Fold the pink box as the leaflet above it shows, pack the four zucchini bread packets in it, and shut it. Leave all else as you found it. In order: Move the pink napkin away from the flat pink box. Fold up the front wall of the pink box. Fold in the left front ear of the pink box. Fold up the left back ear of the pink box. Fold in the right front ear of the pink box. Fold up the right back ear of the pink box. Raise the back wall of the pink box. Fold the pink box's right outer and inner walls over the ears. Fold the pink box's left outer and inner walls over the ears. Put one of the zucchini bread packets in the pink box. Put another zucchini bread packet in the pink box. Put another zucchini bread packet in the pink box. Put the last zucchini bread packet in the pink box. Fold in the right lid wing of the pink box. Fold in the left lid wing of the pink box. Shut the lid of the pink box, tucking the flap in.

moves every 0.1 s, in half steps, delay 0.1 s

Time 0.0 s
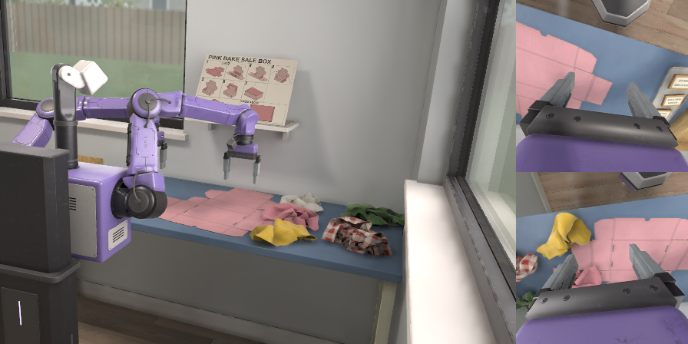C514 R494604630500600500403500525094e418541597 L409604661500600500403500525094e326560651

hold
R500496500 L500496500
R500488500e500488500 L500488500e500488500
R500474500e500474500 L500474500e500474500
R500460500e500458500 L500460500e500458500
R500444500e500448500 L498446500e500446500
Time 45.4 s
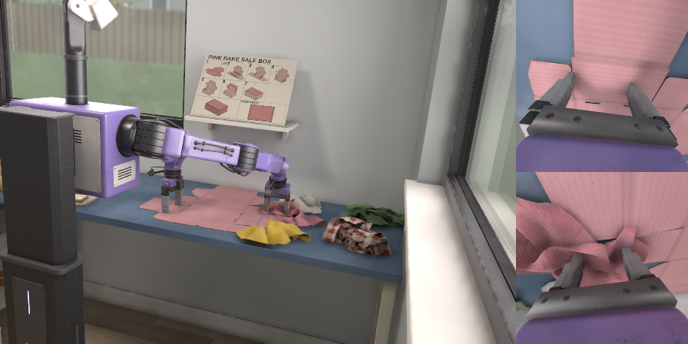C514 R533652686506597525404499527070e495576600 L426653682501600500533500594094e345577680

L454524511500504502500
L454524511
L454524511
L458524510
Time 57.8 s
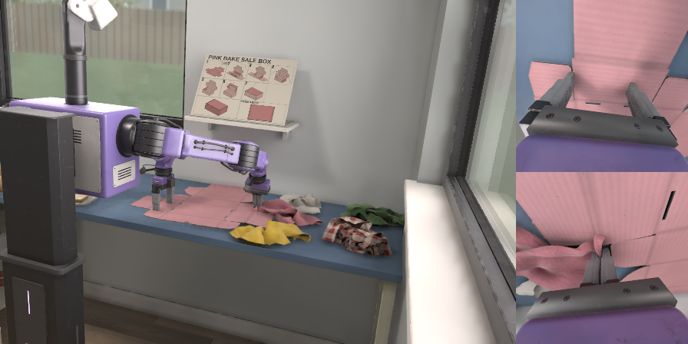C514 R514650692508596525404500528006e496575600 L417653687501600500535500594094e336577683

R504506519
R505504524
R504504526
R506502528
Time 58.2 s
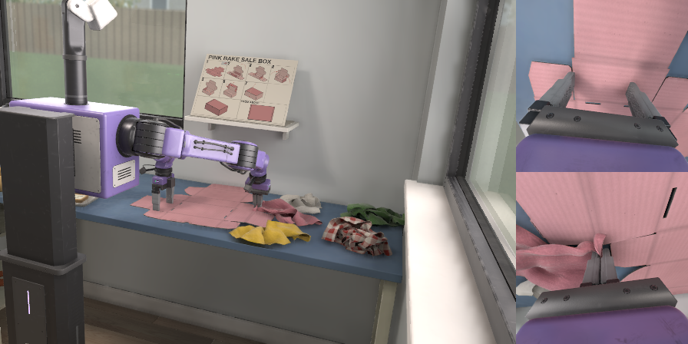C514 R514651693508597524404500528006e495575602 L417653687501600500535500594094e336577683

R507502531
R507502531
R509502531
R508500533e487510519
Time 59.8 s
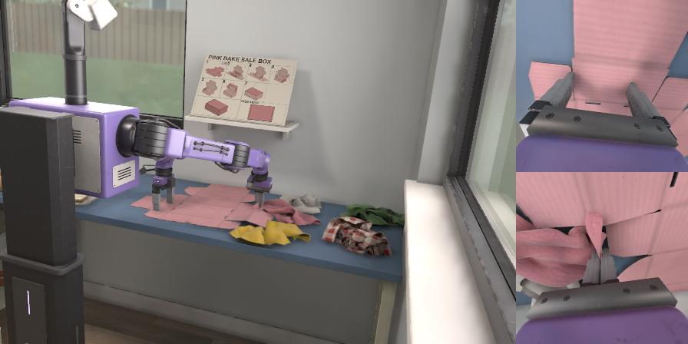C514 R516651701507597524404500528006e488577612 L418653687501600500534500594094e337577683

hold
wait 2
R503500530
hold
R505500532
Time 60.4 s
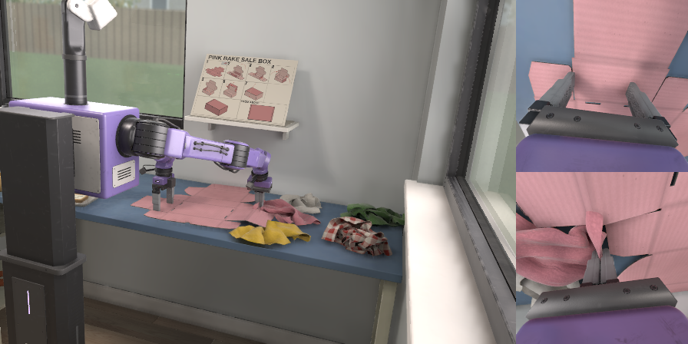C514 R516651701507597523404500528006e488577613 L418653687501600500534500594094e337577683

R506500534
R506500536
R505500538
R505500538
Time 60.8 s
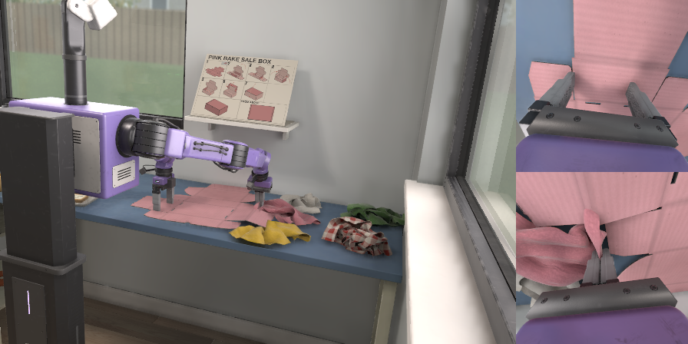C514 R516651702507597523404500528006e487578614 L418653687501600500534500594094e337577683

R505500538
R503500540
hold
L491528512
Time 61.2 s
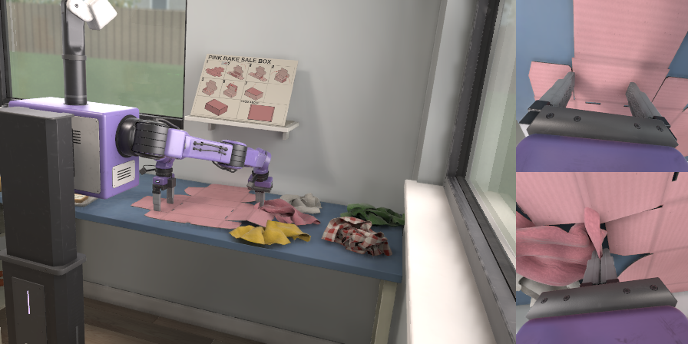C514 R517651702507597523404500528006e486578615 L418653686501600500534500594094e337577683

R501498537 L490528514
hold
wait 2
R499500537
hold
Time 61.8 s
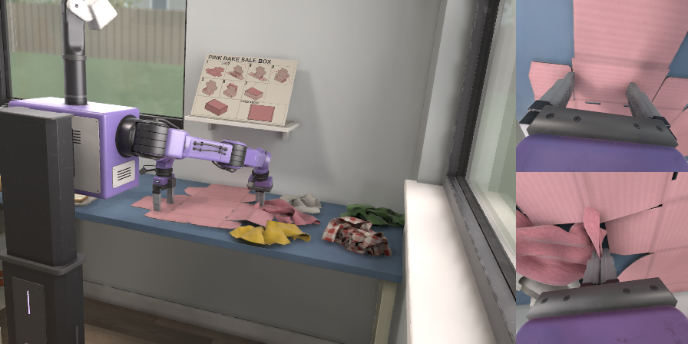C514 R517651702507597523404501528006e486578615 L418653686502600499533500594094e337577683

R499500531
R498500524
R496500517
R494500509
R492500500502500500500
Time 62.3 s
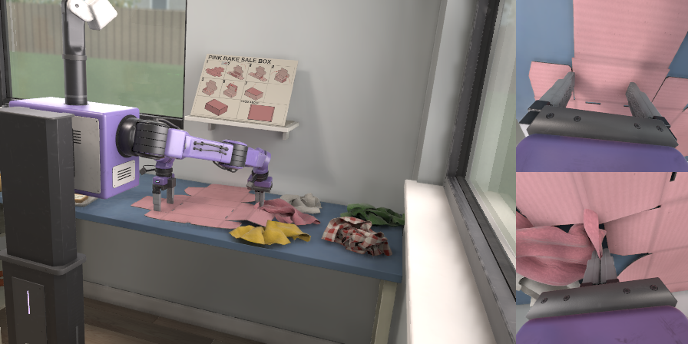C514 R516650702507597524404500528006e488577613 L418653686502600499533500594094e337577683

R492502492
R493502486
R499504477 L495528511
R510504476
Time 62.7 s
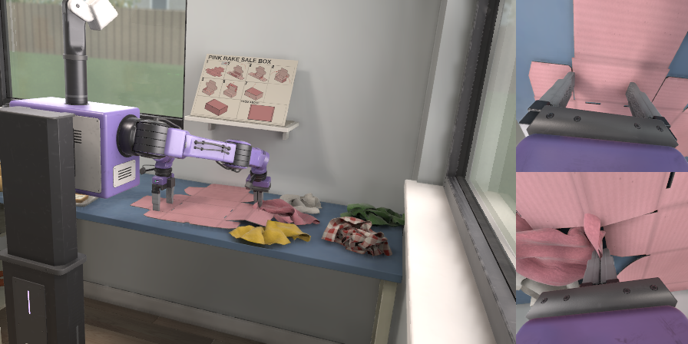C514 R514650701507597525404500527006e491576609 L417653687501600500535500594094e336577683

R521504472e519502465 L498528508
R531504473 L499528506500500500500
R536504472500498500510
R537504474
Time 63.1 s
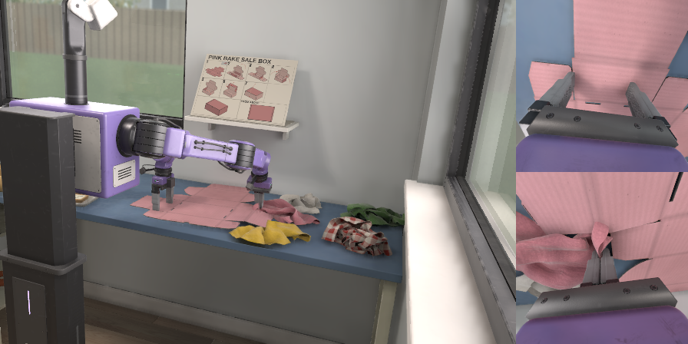C514 R517650696507597525404500528007e494576604 L417653687501600500535500594094e336577683

R534504479500498500517
R524504487
R515502496498500501507
R508496502 L499528506
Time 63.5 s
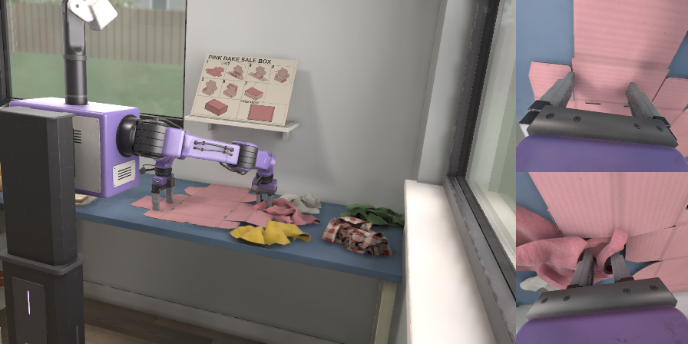C514 R522650692507596525404500527040e495576601 L417653687501600500535500594094e336577683

R503484505
R501462506500498500500
R501444502498498501510
R497438485495498505500
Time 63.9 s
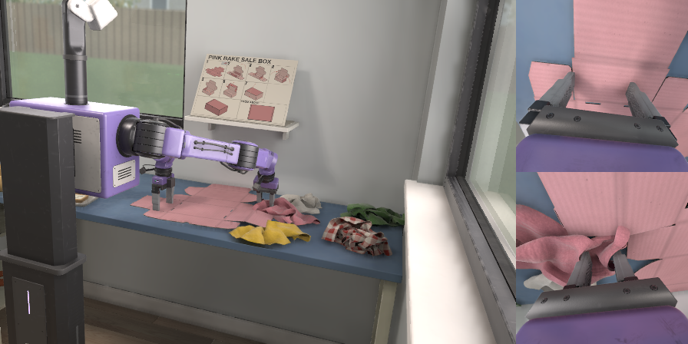C514 R522646692507597525404500527050e496573600 L417653687501600500535500594094e336577683

R495446460487500509522e517478465
R489468425480500516500e521484449
R483488399472498520522e521486439
R481504382468498523500e519490437
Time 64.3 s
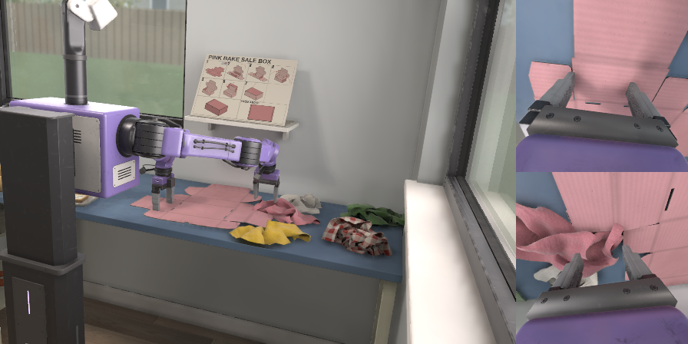C514 R521638685503598520404497526087e499570594 L417653687501600500535500594094e336577683

R481514384470498523500
R487532410475498519500
R491548442483498512500
R496556472
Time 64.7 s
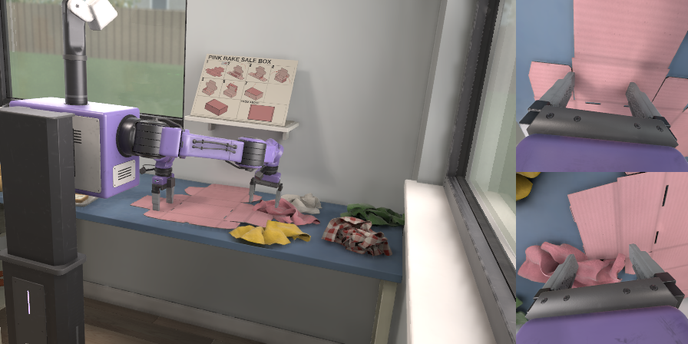C514 R518639668492600506404491526094e501570586 L417653687501600500535500594094e336577683

R498552491
hold
R501522502498500501500
hold
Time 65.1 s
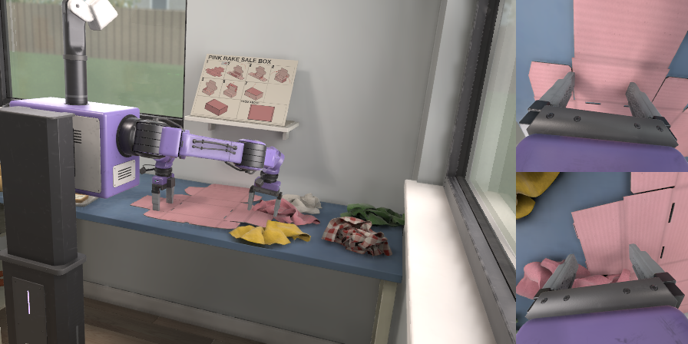C514 R517646666490599503404490526094e500571587 L417653687501600500535500594094e336577683

hold
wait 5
R503502505
hold
hold
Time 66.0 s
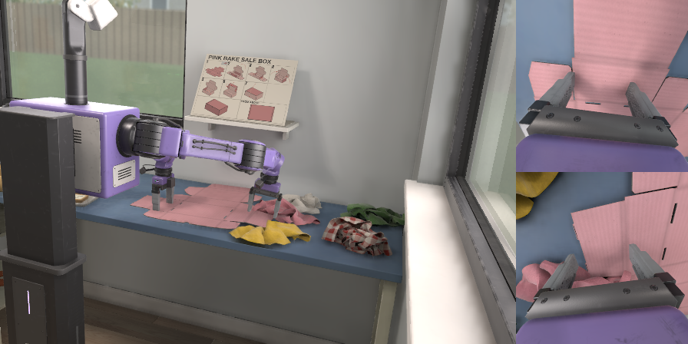C514 R517646666490599502404490526094e500571587 L417653687501600500535500594094e336577683

hold
R501506502500500500496
R502512500499502498500
R501520496497502495492
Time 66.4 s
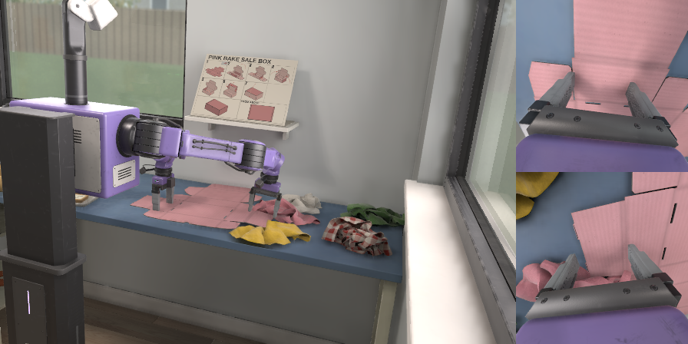C514 R517646666490599503404490526090e500571587 L417653687501600500535500594094e336577683

R501530494496504491500
R500538492497504489500
R498538493497502489500
R495534497
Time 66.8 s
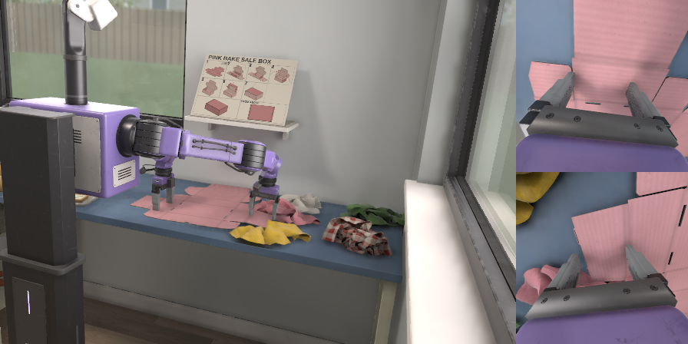C514 R517651664495600501404495528082e501572586 L417653687501600500535500594094e336577683

R491526504
R484520506
R481514510
R477514511498500500500e498510501
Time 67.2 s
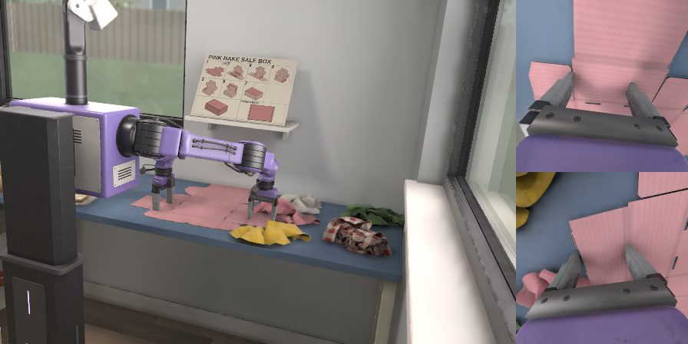C514 R516652664497600501404497528081e501572586 L417653687501600500535500594094e336577683

R479512509497500497500
R486510509496500493500
R487504509492500482500
R487500509489500470500
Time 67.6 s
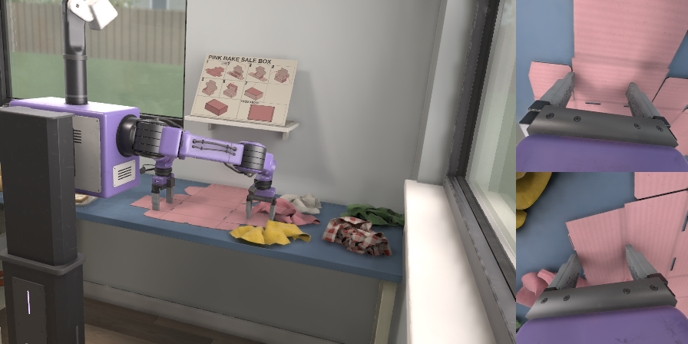C514 R515652664501600500404501529082e500572586 L417653688500600500535500594094e336577683

R486494509485498459500
R486492509486498457500
R483488510488498464500
R483482510492498475500
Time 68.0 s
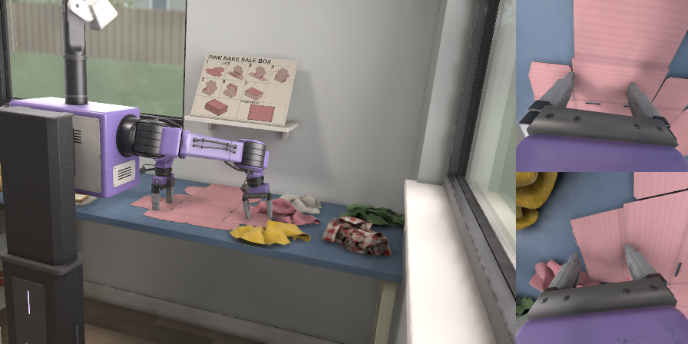C514 R514649664522597494407523528081e500571589 L417653688500600500535500594094e336577683

R483474512498500493500
R483464512502500511500
R479458511506500524500
R477456511507500531500
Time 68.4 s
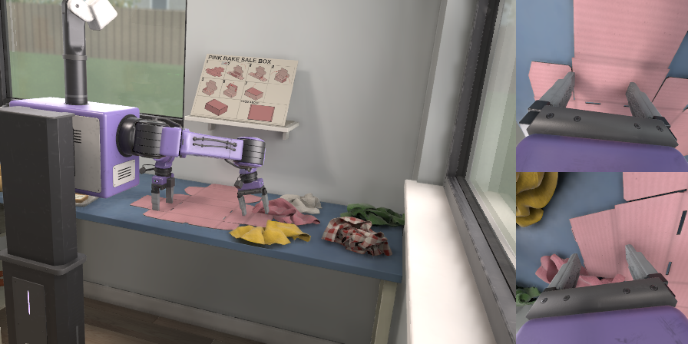C514 R511644666522597494407523528082e500569589 L417653688501600500535500594094e336577683

R477462511507500529500e505492479
R481470510506500524500e504498484
R487482511504500517500
R494492509
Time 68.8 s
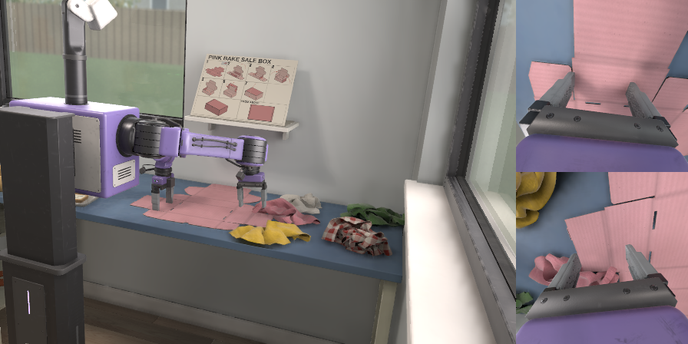C514 R507639666509600498404509528082e501568586 L417653688501600500535500594094e336577683

hold
hold
hold
R512512501501500504503 L500530502
R523520497503500511512
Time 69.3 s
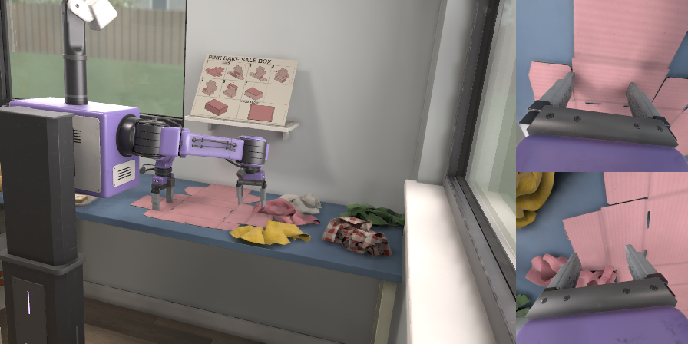C514 R507638667507600498404507528082e501568586 L417653688501600500535500594094e336577683

R539530491505502520500 L500532502
R550540488508502527500
R548546489506502526500
R539554493505502520500
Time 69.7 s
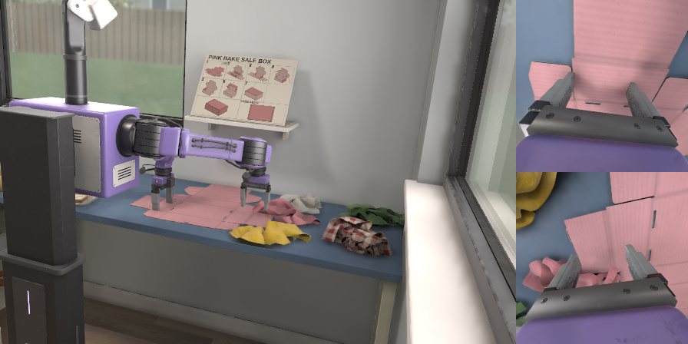C514 R512642665497600501404497529083e501569584 L417653688501600500535500594094e336577683

R523554499
R512554501
R503546503501500502500
R499536504
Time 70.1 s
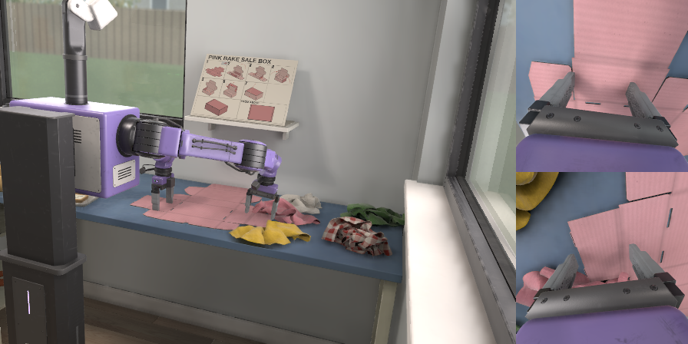C514 R515649664490599503405490529094e501571585 L417653688501600500535500594094e336577683

R492526506
R487516509
R485510511
R481510512
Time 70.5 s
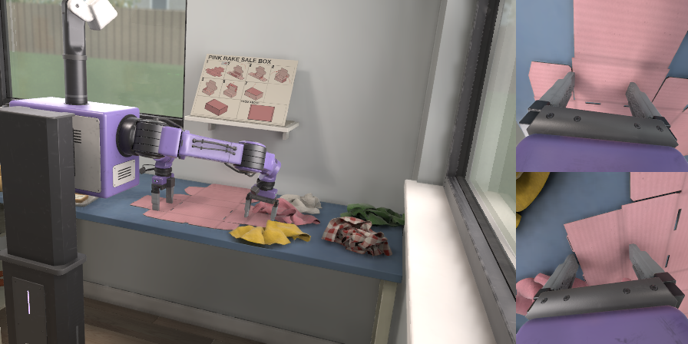C514 R514652664491600503405490529094e501572585 L417653688501600500535500594094e336577683

R483510512
R485510511
hold
R485508511
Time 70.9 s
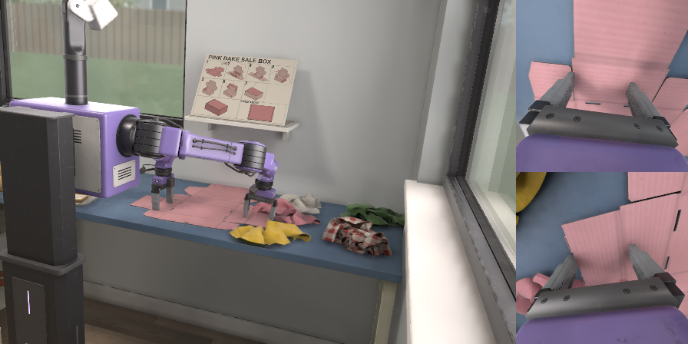C514 R514652664492600503405492529094e501572586 L417653688500600500535500594094e336577683

hold
hold
R485502511502500509500
R485496511503500513500
R485488511505500520500
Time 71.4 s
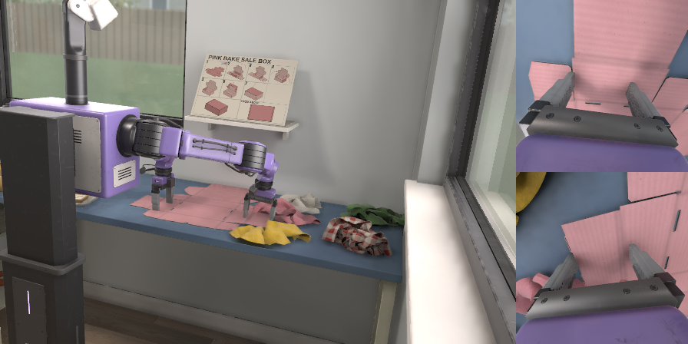C514 R513652664492600503405491529094e501572585 L417653688500600500535500593094e336577683

R487480511506500524496
R489476510511500530500e501506486
R491474510515502532493 L502532500
R496472509519502533500
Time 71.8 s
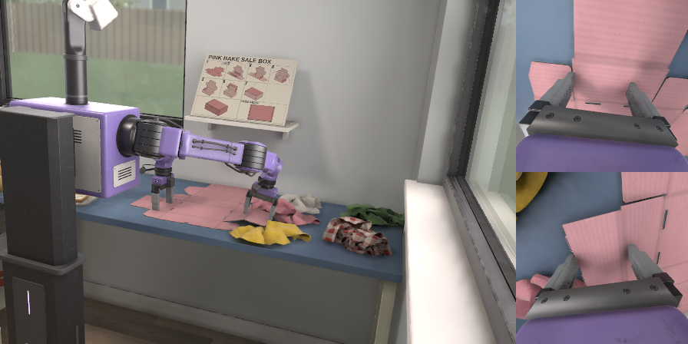C514 R513649664480598507407479529086e501572584 L417653688500600500536500593094e336577683

R498474510521504534492
R500476508521504534500
R502478507523506534493
R504482507523506534500
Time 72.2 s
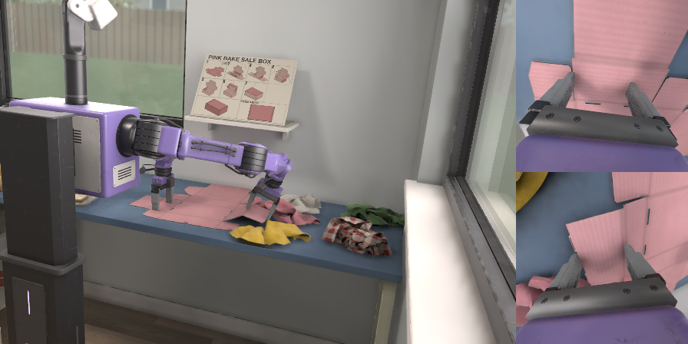C514 R513645664465592517412461527072e501572581 L417653688500600500536500593094e336577683

R505482505525506533490
R505484505525508533500
R505488505525510533488
R505492505523510532500
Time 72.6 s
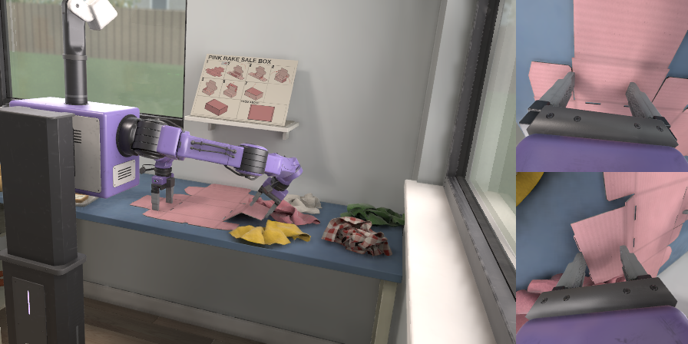C514 R514642664452582530420445524051e501573578 L417653688500600500536500593094e336577683

R507496506523510532480
R507500506522510530500
R502506507520510528486
R501508506514508520500
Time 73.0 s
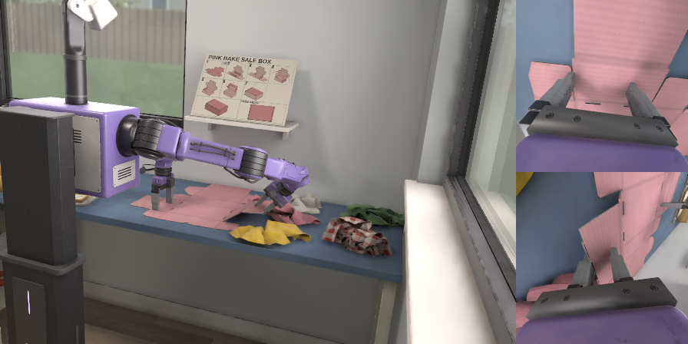C514 R516640663442570542431430521019e501575577 L417653688500600500536500593094e336577683

R494518507507504514490
R496516507
R494520509501500504495
R501514506500500502491
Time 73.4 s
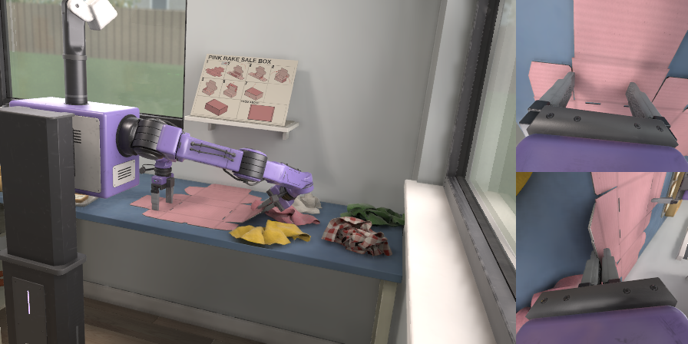C514 R516641663439565545436426520003e501577578 L417653688500600500536500593094e336577683

hold
hold
hold
hold
hold
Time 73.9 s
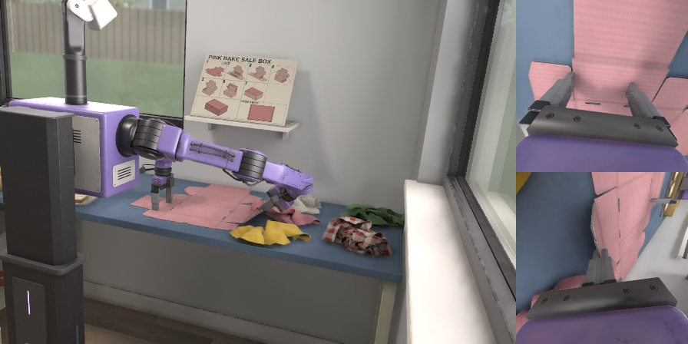C514 R516641663438564545437425519002e501577578 L417653688500600500536500593094e336577683

hold
R498508508498500491500
R494504509494500482500
R489500510491500469500
R483494510487500460500
R479492511487500454500
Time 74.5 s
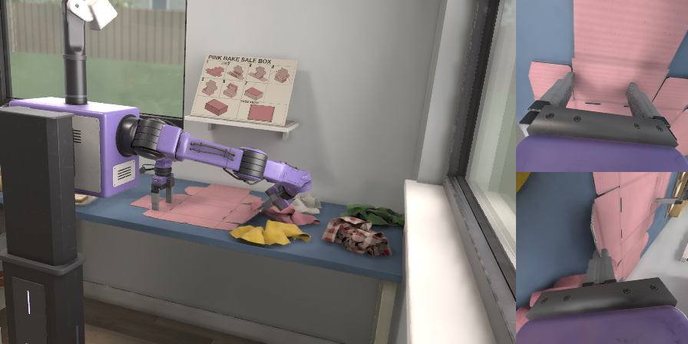C514 R515641664445571543430432522002e502573574 L417653688500600500536500593094e336577683

R476492513485500451500
R474494512485500451500e502478467
R472494514485500451500
R470496513485498451500
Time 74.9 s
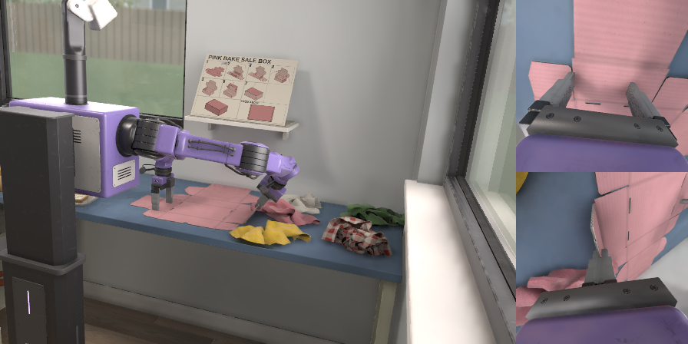C514 R512638665466586537415455527002e502569569 L417653688500600500536500593094e336577683

R470498515485498453500
R470500515485498453500
R467502517486498455500
R467502517484498455500
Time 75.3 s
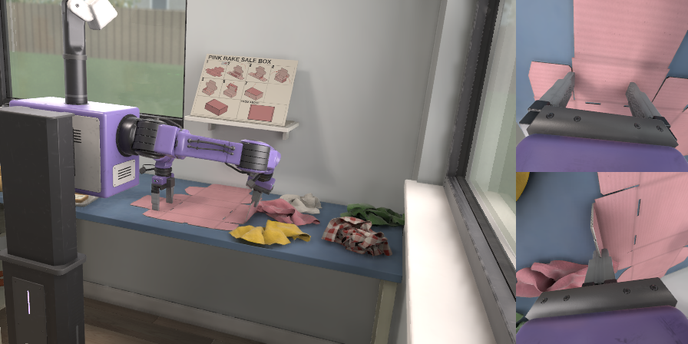C514 R508637666491595529406482530002e502567569 L417653688500600500536500593094e336577683

R467504517486498455500
R468506515484498455500
R468508515484498455500
R468510515484498455500e495516552
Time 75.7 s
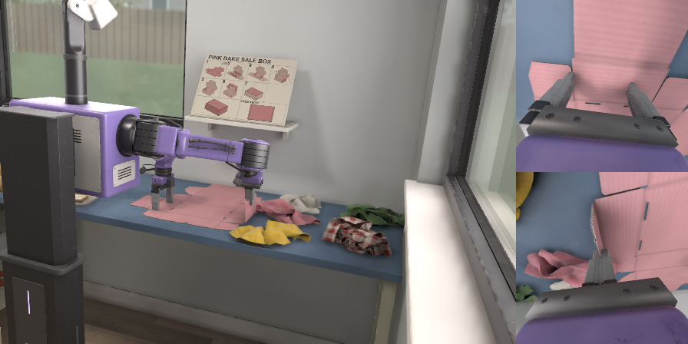C514 R504637667517596522405510530002e502568575 L417653688500600500536500593094e336577683

R470512515486498455500e493522556
R470514515486498455500e489524561
R470514515486498455500
R472516514484498455500
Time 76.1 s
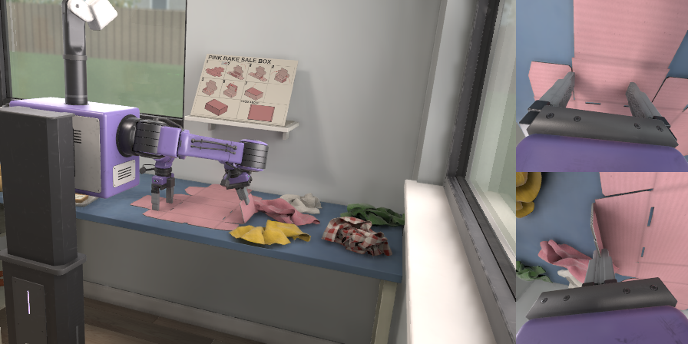C514 R501638668542590514411537528002e501571584 L417653688500600500536500593094e336577683

R472516514486498457500
R476516513489498462500
R478514513491498471500
R483510510494496482500
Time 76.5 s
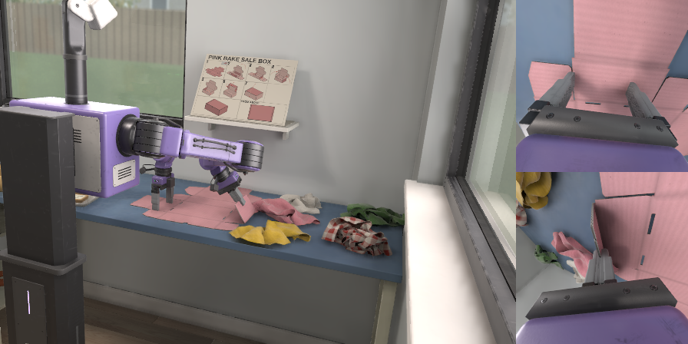C514 R497639669563578507424560524001e498574594 L417653688500600500536500593094e336577683

R487508509
hold
hold
hold
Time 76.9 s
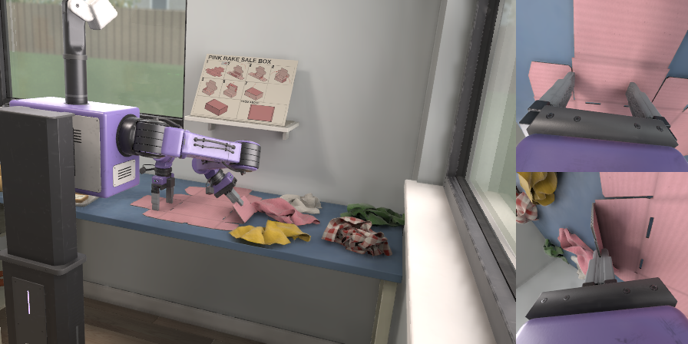C514 R497640669568573505428566522001e497574597 L417653688500600500536500593094e336577683

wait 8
R492508508501498504500
R489510510501498504510
R485512511501498504507
R487514509501498504506
